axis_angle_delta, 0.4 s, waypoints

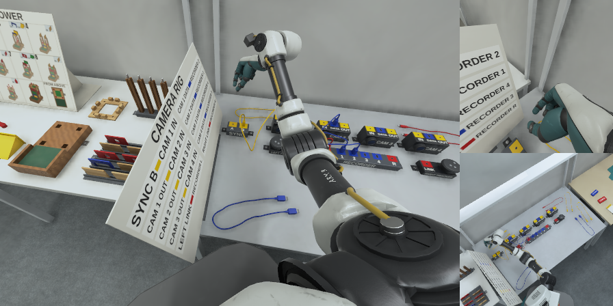R 640 -384 962, 5 45 -89, 98 -18 -4, 6, tips 15 32 124, 15 62 125, 6 44 74, -10 40 66, -22 39 59. Base. Head -29 50. Camera 90 -42 1403, 52 -31 -80, -48 -88 3

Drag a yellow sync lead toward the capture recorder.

position: 0.0 0.0 0.0; gripper: 6.7; thumb: 0.1 -4.2 -0.1; index: -0.1 4.3 -0.1; middle: 0.0 0.0 0.0; ring: 0.0 0.0 0.0; little: 0.1 0.0 -0.1
base: 0.0 0.0 0.0
